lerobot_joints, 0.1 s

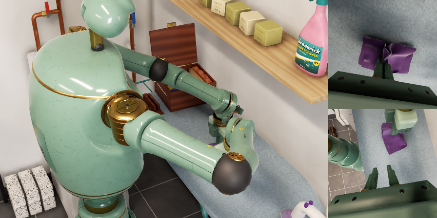R joints 101 70 -116 127 -104 57 -57, 368 -219 1008, 9 43 -90, 99 5 12, 26. L joints 65 -2 -80 69 93 -108 105, 449 -55 906, 0 0 -100, 3 -100 0, 3. Torso joints 403. Base. Camera -268 -1173 2016, 33 75 -58, 91 -41 -1
{"right_j1.pos": 101.2, "right_j2.pos": 69.5, "right_j3.pos": -116.5, "right_j4.pos": 126.7, "right_j5.pos": -103.8, "right_j6.pos": 56.9, "right_j7.pos": -56.9, "right_grip.pos": 24, "left_j1.pos": 64.8, "left_j2.pos": -1.9, "left_j3.pos": -79.9, "left_j4.pos": 68.9, "left_j5.pos": 93.4, "left_j6.pos": -108.2, "left_j7.pos": 105.0, "left_grip.pos": 2, "t1.pos": 403.0, "forward.pos": 0.0, "left.pos": 0.0, "turn_left.pos": 0.0}

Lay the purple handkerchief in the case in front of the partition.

{"right_j1.pos": 101.2, "right_j2.pos": 69.5, "right_j3.pos": -116.5, "right_j4.pos": 126.7, "right_j5.pos": -103.8, "right_j6.pos": 56.9, "right_j7.pos": -56.9, "right_grip.pos": 24, "left_j1.pos": 66.5, "left_j2.pos": -1.6, "left_j3.pos": -79.4, "left_j4.pos": 70.6, "left_j5.pos": 96.1, "left_j6.pos": -110.6, "left_j7.pos": 107.3, "left_grip.pos": 4, "t1.pos": 403.1, "forward.pos": 0.0, "left.pos": 0.0, "turn_left.pos": 0.0}
